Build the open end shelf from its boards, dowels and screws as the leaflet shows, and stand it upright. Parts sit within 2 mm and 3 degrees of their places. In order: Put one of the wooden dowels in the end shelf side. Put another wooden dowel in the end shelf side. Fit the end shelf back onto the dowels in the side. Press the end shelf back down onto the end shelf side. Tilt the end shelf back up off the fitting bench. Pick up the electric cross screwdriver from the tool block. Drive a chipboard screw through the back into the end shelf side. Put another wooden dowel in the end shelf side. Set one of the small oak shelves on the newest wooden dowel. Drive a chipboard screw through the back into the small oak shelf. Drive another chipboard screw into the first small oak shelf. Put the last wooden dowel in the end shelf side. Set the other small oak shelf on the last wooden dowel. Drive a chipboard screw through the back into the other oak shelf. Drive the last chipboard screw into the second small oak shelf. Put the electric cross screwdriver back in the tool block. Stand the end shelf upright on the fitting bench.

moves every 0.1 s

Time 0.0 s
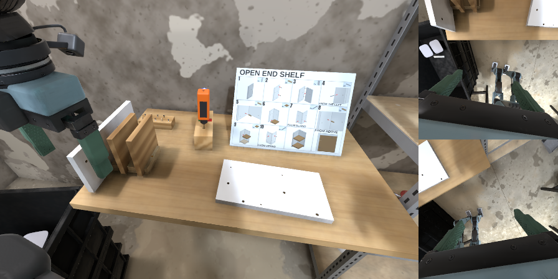C539 R613550264500600499592500462110e622497188 L451551301500600500592499461110e378500277 E522538

hold
E491510
E472531
E452553
E446560
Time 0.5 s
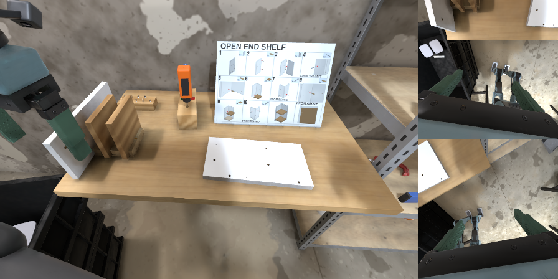C547 R608547279500600499596500473110e626494205 L443548296501600500596499473110e373498263 E515546

E459545
hold
hold
hold
hold
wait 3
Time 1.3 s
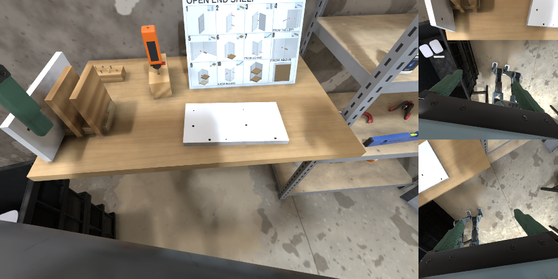C554 R602545292500600499599500484110e629492220 L436546291501600500599499484110e370495251 E509553

R500496500e499495499 L500496500e501493497
R500488499e498487498 L500489499e503483493
R500480499501500500500e497479496 L500481499501500500500e504473490
R500475499e496474496 L500476499e505468489
R500472499501500500500e495472496 L500472499501500500500e505467489
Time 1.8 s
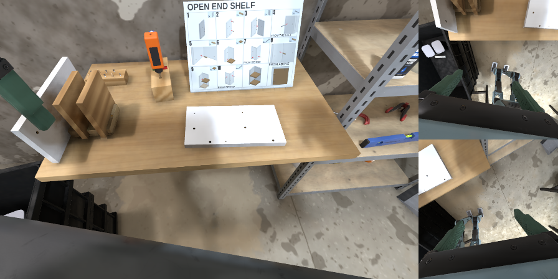C554 R602544294500600500599500484110e628491221 L436545293501600501599499484110e372492249 E509553

R500473500e495472496 L500474499e505469491
R500476499e496474497 L500477499e504470492
R500479499e496474497 L500479500e504471493
R500479500501500499500e496474497 L500479500501500500500e504471493
R500479500e495474497 L500479499e504471492
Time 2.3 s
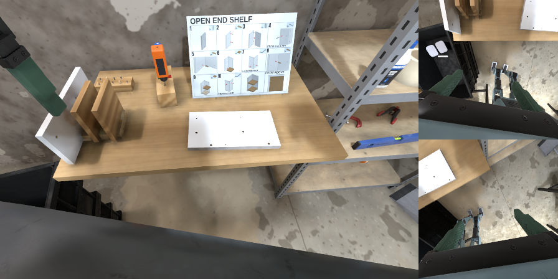C554 R603544300500600501599500484110e626489225 L437545299501600501599499484110e375488251 E509553

R500480499e495475497 L500480499e504471493
R500481499e494475498 L500481500e505471494
R500482501e494475499 L500482501e506471494
R500486502499500501500e493477501 L500486501499500500500e507471495
R501493502e492481503 L500492502498500500500e508475498
